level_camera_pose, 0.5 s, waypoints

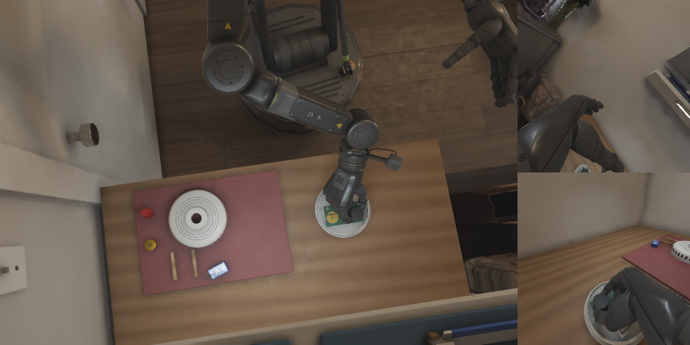R 235 977 32, 44 78 -44, -69 -3 -73, 14, tips 16 27 124, 15 66 125, 6 45 63, -10 42 56, -22 41 51. L 376 665 246, -52 5 -85, -85 -4 52, 96, tips 15 12 123, 21 -106 124, 4 -106 125, -13 -107 122, -28 -104 102. Base. Camera 1826, 0 99 13, 100 0 0
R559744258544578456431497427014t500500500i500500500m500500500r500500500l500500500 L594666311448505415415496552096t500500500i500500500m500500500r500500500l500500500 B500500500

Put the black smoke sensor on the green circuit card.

R559744258544578456431497427020t500495500i500505500r500499500
